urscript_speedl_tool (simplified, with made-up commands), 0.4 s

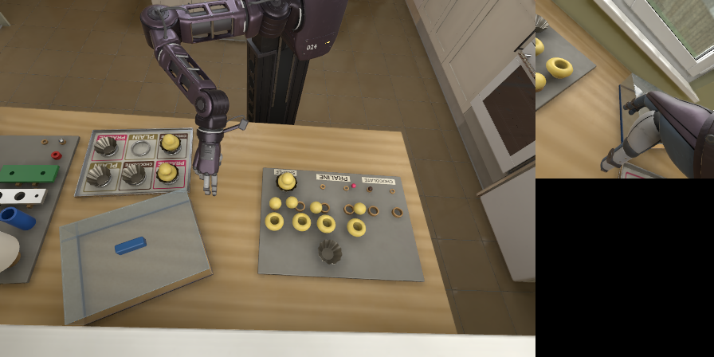R -96 651 357, -1 100 0, -12 0 -99, 80, tips 13 -7 104, 20 86 105, 5 86 105, -8 34 56, -18 33 50. Base. Camera 770, 6 87 48, 100 -7 0

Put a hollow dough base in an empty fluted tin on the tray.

speedl(in_tool([0.237, 0.055, 0.000, 0.01, 0.01, -0.51]), a=5)
rq_move(0)
set_thumb([0.000, 0.000, 0.000])
set_index([0.000, 0.000, 0.000])
set_middle([0.000, 0.000, 0.000])
set_ring([0.000, 0.000, 0.000])
set_little([0.000, 0.000, 0.000])
set_base([0.000, 0.000, 0.000])
